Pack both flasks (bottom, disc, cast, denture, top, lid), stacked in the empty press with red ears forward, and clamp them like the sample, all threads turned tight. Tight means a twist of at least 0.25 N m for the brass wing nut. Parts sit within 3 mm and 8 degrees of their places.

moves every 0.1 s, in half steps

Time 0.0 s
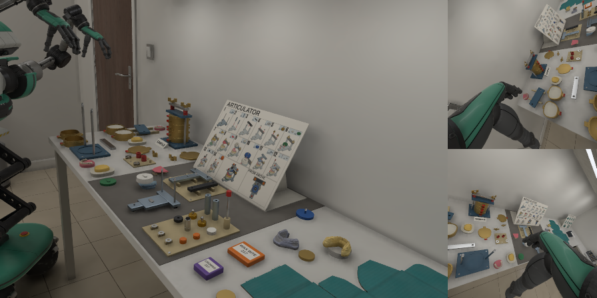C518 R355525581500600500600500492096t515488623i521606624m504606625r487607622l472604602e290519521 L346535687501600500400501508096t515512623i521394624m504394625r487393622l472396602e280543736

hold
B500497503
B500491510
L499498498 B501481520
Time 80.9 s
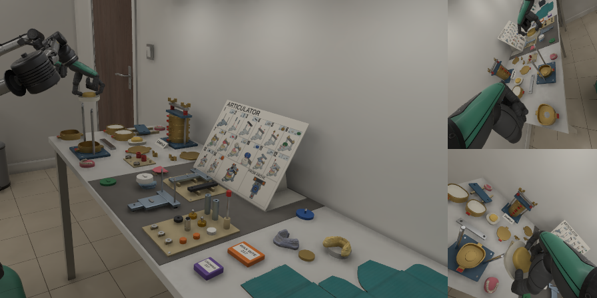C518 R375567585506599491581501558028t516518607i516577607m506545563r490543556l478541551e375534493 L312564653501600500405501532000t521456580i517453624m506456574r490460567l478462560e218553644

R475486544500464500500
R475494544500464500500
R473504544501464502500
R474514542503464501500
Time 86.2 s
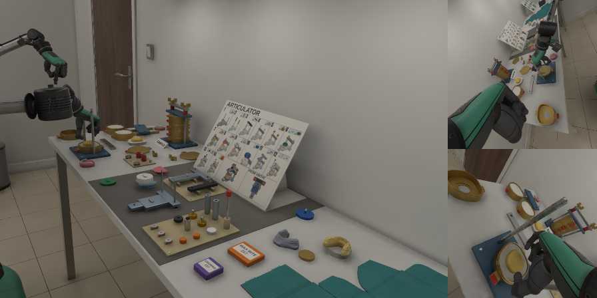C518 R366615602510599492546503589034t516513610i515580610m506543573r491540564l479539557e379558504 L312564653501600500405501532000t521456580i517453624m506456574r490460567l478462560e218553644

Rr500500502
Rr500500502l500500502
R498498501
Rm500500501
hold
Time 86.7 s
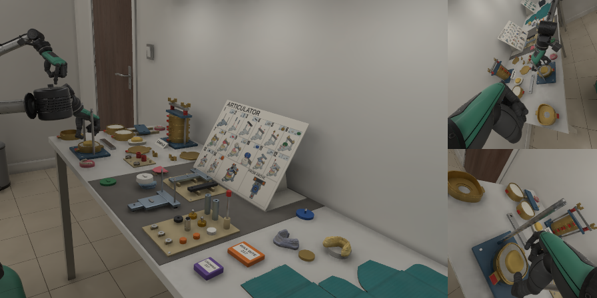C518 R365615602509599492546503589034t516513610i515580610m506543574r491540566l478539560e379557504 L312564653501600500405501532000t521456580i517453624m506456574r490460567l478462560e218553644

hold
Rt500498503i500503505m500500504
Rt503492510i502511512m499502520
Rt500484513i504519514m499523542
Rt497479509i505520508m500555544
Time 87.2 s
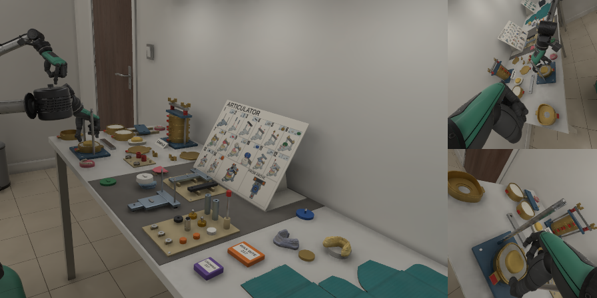C518 R365615602509599492546503589050t517505620i517593623m505546597r491540566l478539560e379557504 L312564653501600500405501532000t521456580i517453624m506456574r490460567l478462560e218553644

Rt499483503i506509502m501554528
Rt500492500i505505499m501536509
Rt500497500m501518500
Rt499499500
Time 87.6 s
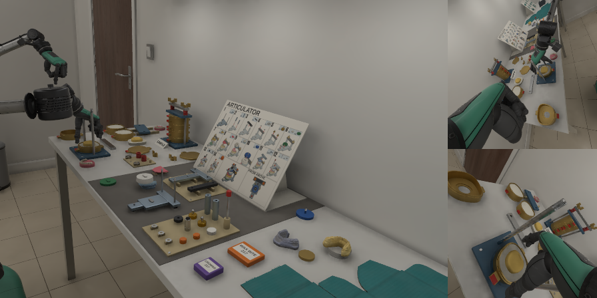C518 R365615602509599492546503589096t515488623i523606624m506604626r491540566l478539560e379557504 L312564653501600500405501532000t521456580i517453624m506456574r490460567l478462560e218553644

hold
hold
R499480498t500502501i500493502m500497500
R499456498t500508501i500487501m500491500
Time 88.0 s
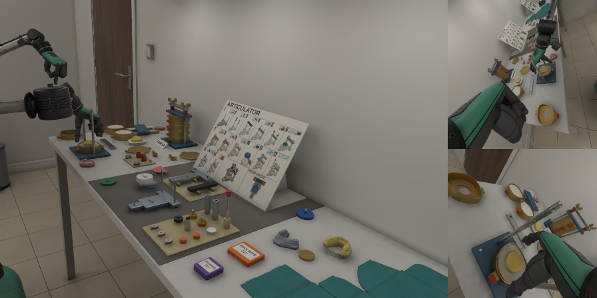C518 R365612602509599492546503589096t515489623i523602625m506605625r491540566l478539560e379557504 L312564653501600500405501532000t521456580i517453624m506456574r490460567l478462560e218553644

R500424500t500512501i500485501m500488500e495460498
R500404500t500513501i500489500m500488500
R499392498i500496500m500488500
R503394496i500496500m500495500
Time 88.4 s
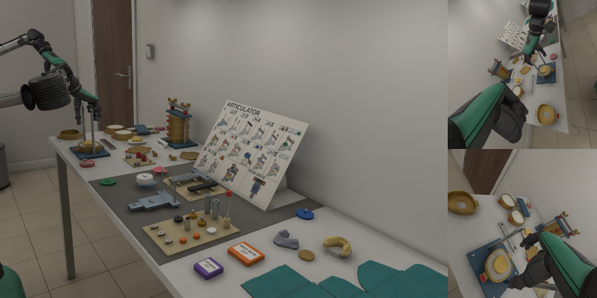C518 R365595602509599492546503589072t515503626i523589625m506591625r491540566l478539560e378549503 L312564653501600500405501532000t521456580i517453624m506456574r490460567l478462560e218553645

R511396495t500503498m500496500
R523400489500504500500t500497500m500498500e490460494
R548422479500508500500t500503500i500496500m500494500r499500498l501500498e493470481
R568450467502512499500i500499500m500499500r499500500l501500500e500484464
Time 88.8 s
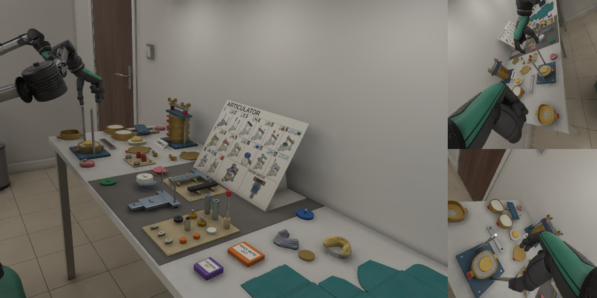C518 R373573599509599492549502587065t515504625i523585625m506585625r490540565l479539559e376541501 L312564653501600500405501532000t521456580i517453624m506456574r490460567l478462560e218553644

R565498446503514501500i500499500m500499500
R550528429503516501500t500499500i500502500m500502500r500500501l500500501
R520552419502514499500t500501500
R495562418501512497500
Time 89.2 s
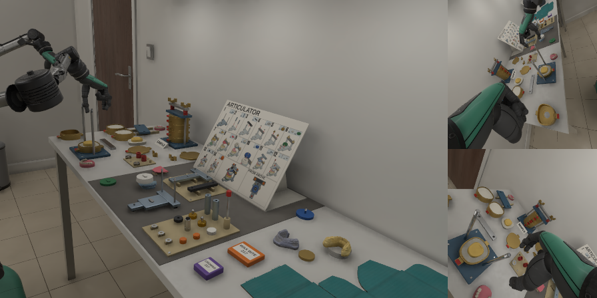C518 R381580584509599493558500581065t515506625i523586625m506586625r490540566l479539560e379545486 L312564653501600500405501532000t521456580i517453624m506456574r490460567l478462560e218553645

R481570425500510500500
R480576432500508500500
R483586442500506500500e494530443
R485592452500506500500
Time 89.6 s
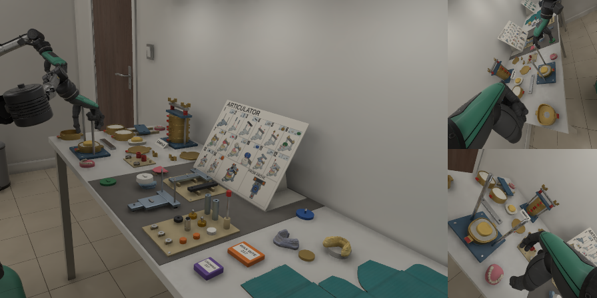C518 R377595572509599494562500578064t515507625i523586625m506586625r490540566l479539560e379553472 L312564653501600500405501532000t521456580i517453624m506456574r490460567l478462560e218553645

R489594468
R492594479498502501500
R496574491
R500550496
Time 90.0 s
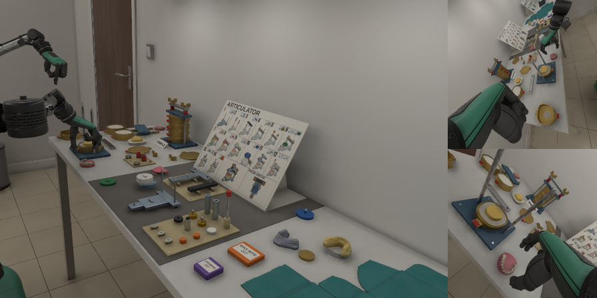C518 R376615566508599493564500577064t515507625i523586625m506586625r490540566l479539560e378560468 L312564653501600500405501532000t521456580i517453624m506456574r490460567l478462560e218553644

R500530500
R500518500
R500510500e501496502
R500506500
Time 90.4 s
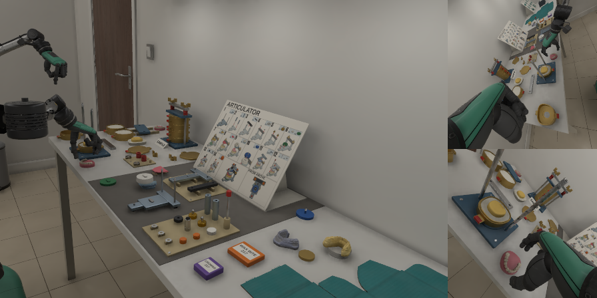C518 R376619566508599493564500577064t515507625i523586625m506586625r490540566l479539560e379561468 L312564653501600500405501532000t521456580i517453624m506456574r490460567l478462560e218553644

hold
R500500500
R500500500
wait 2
R500506500
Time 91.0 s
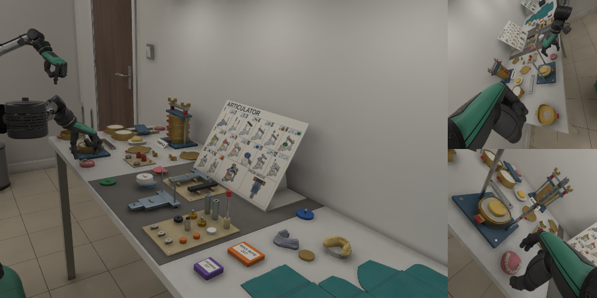C518 R376619566508599493564500577064t515507625i523586625m506586625r490540566l479539560e379561468 L312564653501600500405501532000t521456580i517453624m506456574r490460567l478462560e218553645

R501514502501498502500
R501524502501496502500
R502528499
R502524499
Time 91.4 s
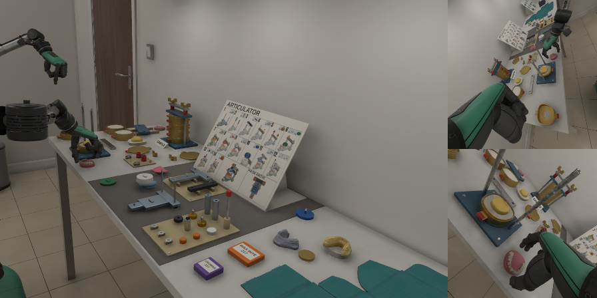C518 R376623567508600494562500578064t515507625i523586625m506586625r490540566l479539560e379563468 L312564653501600500405501532000t521456580i517453624m506456574r490460567l478462560e218553645

R500520500
R498514501
R500510500
R500506500
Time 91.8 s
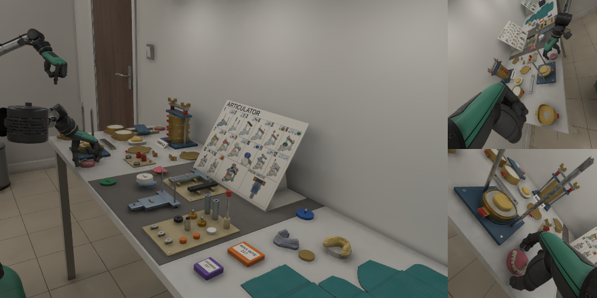C518 R376627567508600494562500578064t515507625i523586625m506586625r490540566l479539560e379565468 L312564653501600500405501532000t521456580i517453624m506456574r490460567l478462560e218553645

R500504500
hold
hold
R499500498
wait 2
R500500500
hold
Ri500499500
R500502500
hold
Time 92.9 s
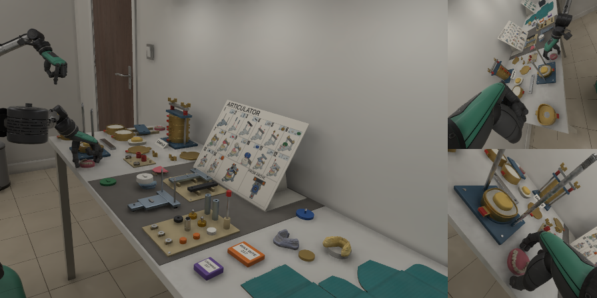C518 R376628567508600494562500578064t515507625i524586625m506586625r490540566l479539560e379565468 L312564653501600500405501532000t521456580i517453624m506456574r490460567l478462560e218553645

Ri501499500
hold
Rt500503500i500495500m500495500
hold
Ri500495500m500495500
Rt500503500i500495500m500495500
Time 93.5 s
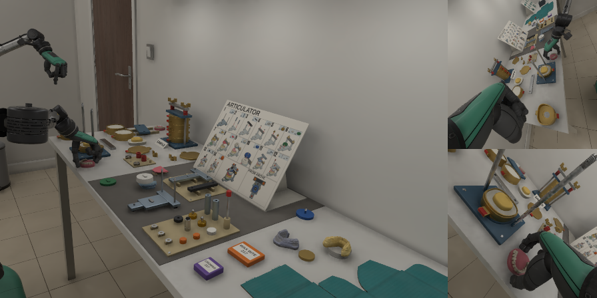C518 R376628567508600494562500578057t515509625i524583625m506581625r490540566l479539560e379565468 L312564653501600500405501532000t521456580i517453624m506456574r490460567l478462560e218553645

Rt500503500i500495500m500495500
Rt500503500i500495500m500495500
Rt500504500i500495500m500495500
Ri500495500m500495500
Rt500499500i500495500m500500499
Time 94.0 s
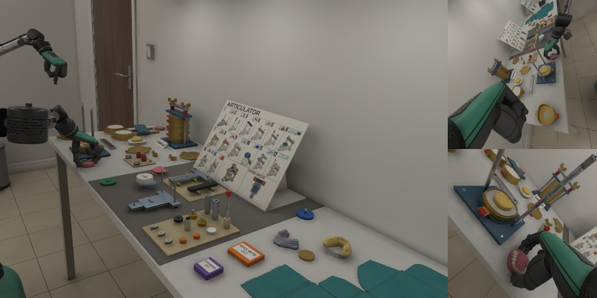C518 R376627567508600494562500578050t515512625i524578625m506576626r490540566l479539560e379565468 L312564653501600500405501532000t521456580i517453624m506456574r490460567l478462560e218553645

Ri500495500m500501500
Ri500495500
Ri500495500
Rt501505500i500499500m500498500
R499502498t501510499i499497499m500496499r500500498l500500498
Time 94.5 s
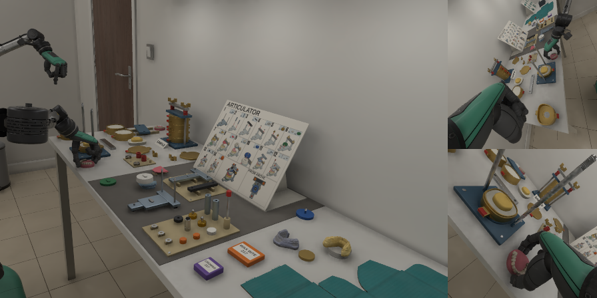C518 R376627567508600494562500578050t515511625i524576626m506576626r490540566l479539560e379565468 L312564653501600500405501532000t521456580i517453624m506456574r490460567l478462560e218553645

Rt501512499i499496499m500495499r500500497l501500497
hold
Rt500510499i500492499m500494498r500500497l501501497
Rr500500497
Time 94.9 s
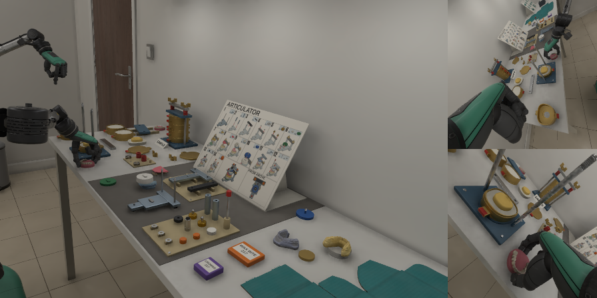C518 R376627567508600494562500578048t515513625i524576625m506575625r490540562l479540556e379565468 L312564653501600500405501532000t521456580i517453624m506456574r490460567l478462560e218553645

Rm500494499l500500498
Ri499493499r500500497l500500498
hold
R498496501t501511499r500501497l500501498
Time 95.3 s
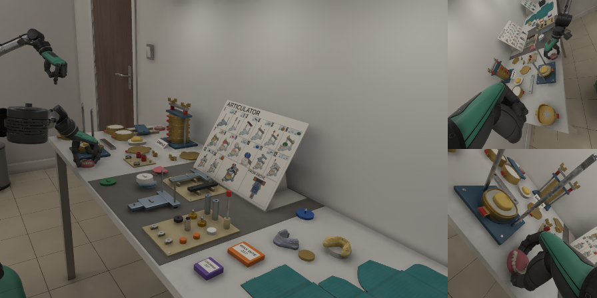C518 R376627567508600494562500578048t515512624i524575625m507575625r490540559l479540554e379565468 L312564653501600500405501532000t521456580i517453624m506456574r490460567l478462560e218553645

R494486501
R488468503
R483448506500502500500r500501499l500501498
R476428510500504500500e503466519
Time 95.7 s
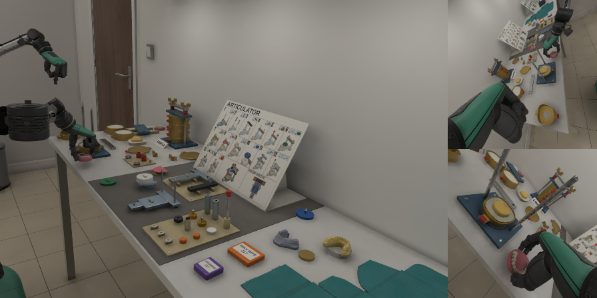C518 R374621567508600494563500578048t515512624i524575625m507574625r490541557l478541552e379563469 L312564653501600500405501532000t521456580i517453624m506456574r490460567l478462560e218553645

R469412513498504501500e503456525
R467402514498504501500r500501499e502454528
R466398512500504500500e500454527
R464400513500504500500
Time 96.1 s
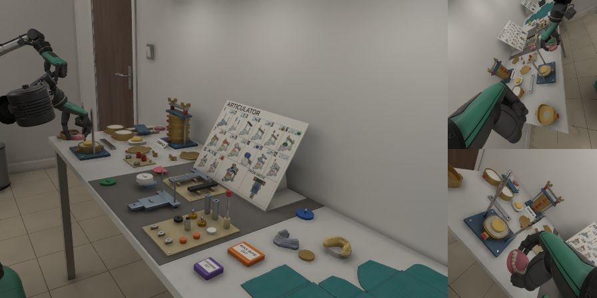C518 R366599570507600493566500576048t515512624i524575625m507574625r490542556l478542551e379554474 L312564653501600500405501532000t521456580i517453624m506456574r490460567l478462560e218553645

R466398517500504500500
R469402524498504501500
R475404535498506501500
R484418554500508500500e487448569
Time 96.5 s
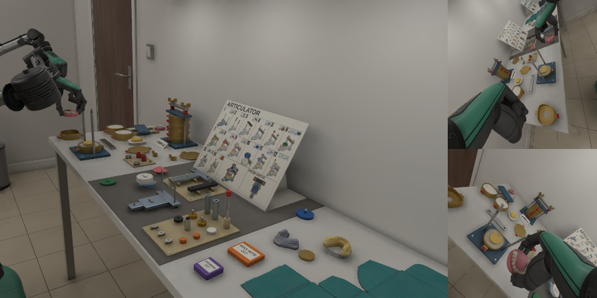C518 R360578577507599493569501573048t515512624i524575625m507574625r490542556l478542551e378544484 L312564653501600500405501532000t521456580i517453624m506456574r490460567l478462560e218553644

R499440576500508500500
R514470589500508500500
R524504595500508500500
R526540585500506500500
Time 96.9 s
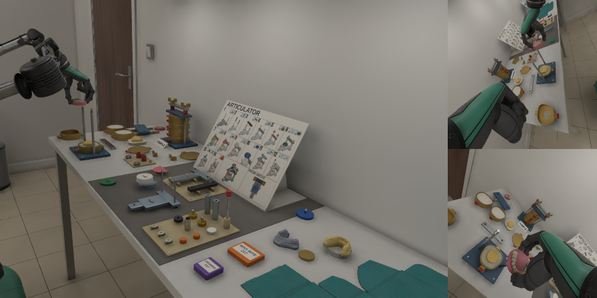C518 R363574595506599491573501568048t515512624i524575625m507574625r490542556l478542551e375538502 L312564653501600500405501532000t521456580i517453624m506456574r490460567l478462560e218553644

R523572565502506499500
R517594539e503532530
R510604520
R504606507
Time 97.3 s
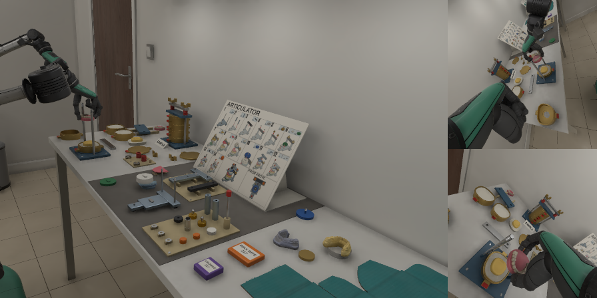C518 R366594603506599492574501567048t515512624i524575625m507574625r490542556l478542551e375545510 L312564653501600500405501532000t521456580i517453624m506456574r490460567l478462560e218554645

R501604502
R499590498e506536504
R499564498e504524503
R500538500e501512502
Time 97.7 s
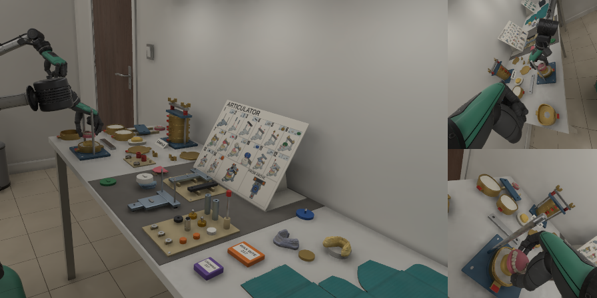C518 R366610603507599492574500567048t515512624i524575625m507574625r490542556l478542551e377552511 L312564653501600500405501532000t521456580i517453624m506456574r490460567l478462560e218553644

R499528498
R502514499
R502510499
hold
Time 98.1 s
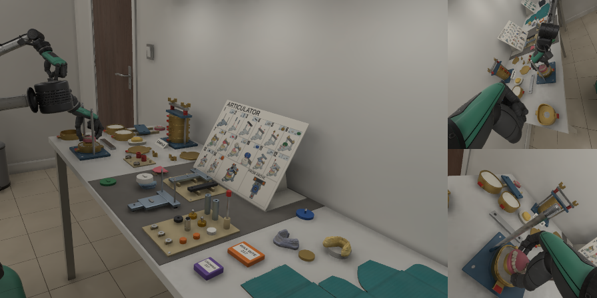C518 R366614603507599492574500567048t515512624i524575625m507574625r490542556l478542551e377554511 L312564653501600500405501532000t521456580i517453624m506456574r490460567l478462560e218553644

R500502500
hold
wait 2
R497500499500502500500
R497502499499502498500
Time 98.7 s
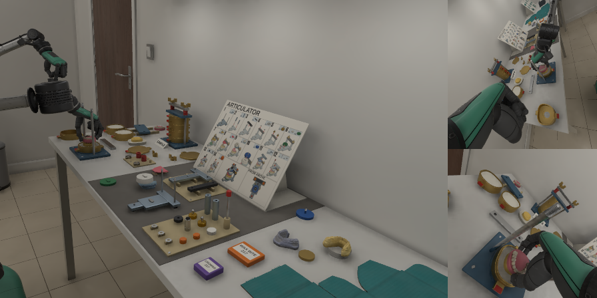C518 R366614603507599492574500567048t515512624i524575625m507574625r490542556l478542551e377554511 L312564653501600500405501532000t521456580i517453624m506456574r490460567l478462560e218553644

R497504499
R499508498499502498500
R499512498
R500514500
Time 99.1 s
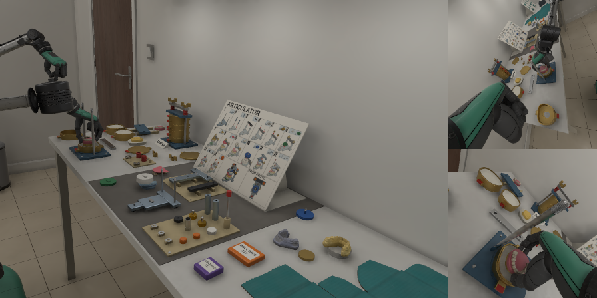C518 R366615603508599491575500566048t515512624i524575625m507574625r490542556l478542551e377555512 L312564653501600500405501532000t521456580i517453624m506456574r490460567l478462560e218553644

R500512500
R500510500
R500506500
R500504500
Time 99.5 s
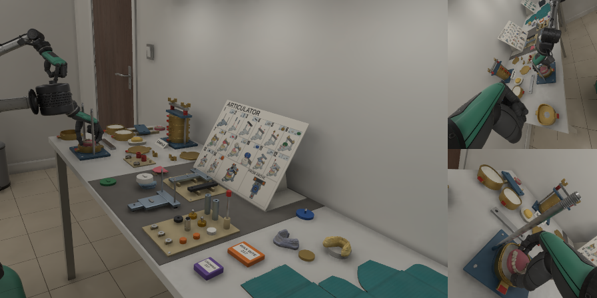C518 R366618603508599491575500566048t515512624i524575625m507574625r490542556l478542551e377556512 L312564653501600500405501532000t521456580i517453624m506456574r490460567l478462560e218553644

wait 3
Rt500506500i500497500m500497500
Rt500501500i500500501m500499500
R499498498t500499500i500501500m500501500
Rt500498500i500502500m500502500
R500498500t500497500m500502500
R499496498i500502500m500502500
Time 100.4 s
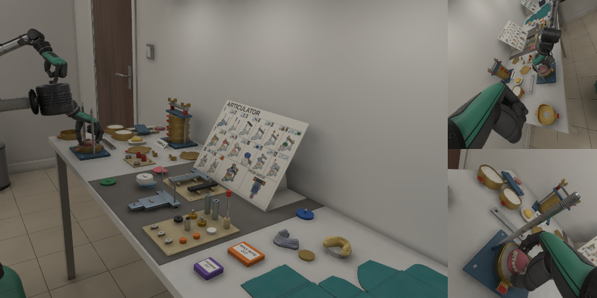C518 R366618603508599491575500566052t515511625i524578625m507577626r490542556l478542551e377556512 L312564653501600500405501532000t521456580i517453624m506456574r490460567l478462560e218553644

R496492497t500497500
R494488496t500496500
R496478497t500499500i500502500m500503500r500499502l500499501
R499470498t500502500m500504500r500498502
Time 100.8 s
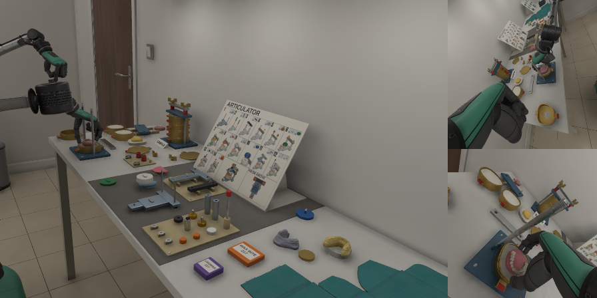C518 R365615602508599492575500566056t515508625i524580625m507579626r490541557l478541551e377555512 L312564653501600500405501532000t521456580i517453624m506456574r490460567l478462560e218553644

R500474500t500504500r500497503l501497503
R500482500m500501500r500499505l501499505
R500488500
R500492500i500501500l500500503
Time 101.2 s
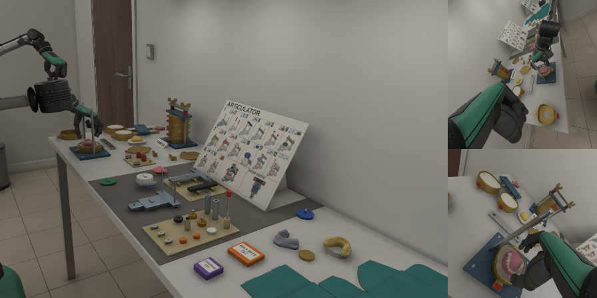C518 R365611602508599492575500566054t515512625i524580625m507581626r490540562l479539556e377554511 L312564653501600500405501532000t521456580i517453624m506456574r490460567l478462560e218553644

R499494498r500500502l500500502
Rr500500502l500500502
Rr500500502
Rr500500502l500500502
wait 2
Lt500500502i499496501m500500501
